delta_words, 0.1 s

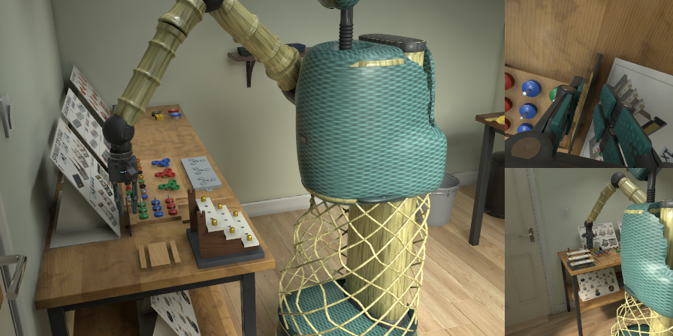R -384 638 1375, -1 100 0, -96 -1 -27, 25. Base. Camera 711, -1 36 93, 100 3 0

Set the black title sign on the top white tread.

R right 1 down 7 near 1 B500500500
